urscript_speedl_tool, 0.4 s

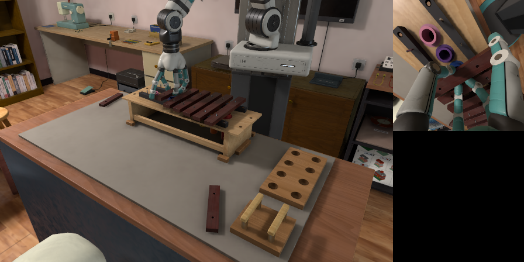R -91 407 1021, 0 100 1, 82 1 -57, 30, tips 0 -23 147, 89 -29 145, 13 18 147, -14 18 146, -89 -29 145. Base. Camera 571, 0 50 87, 100 0 0

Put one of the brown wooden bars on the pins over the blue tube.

speedl(in_tool([0.000, -0.002, 0.015, 0.00, 0.00, 0.00]), a=5)
rq_move(231)
set_thumb([0.000, 0.000, 0.000])
set_index([0.000, 0.000, 0.000])
set_middle([0.000, 0.000, 0.000])
set_ring([0.000, 0.000, 0.000])
set_little([0.000, 0.000, 0.000])
set_base([0.000, 0.000, 0.000])
